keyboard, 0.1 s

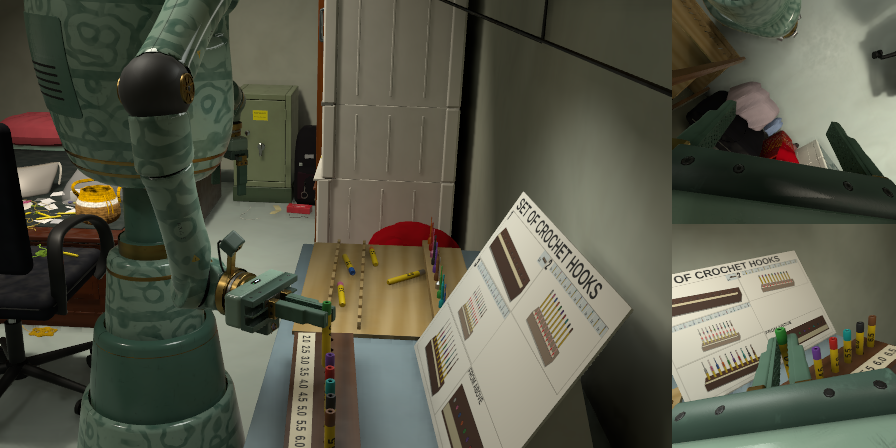R -8 428 917, 87 0 -49, -49 0 -87, 11. L -247 482 1761, 0 100 0, -62 0 79, 110. Base. Camera 566, 1 31 95, 100 -2 0

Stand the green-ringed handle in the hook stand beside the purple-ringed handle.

R> d1 f2 s4 x11
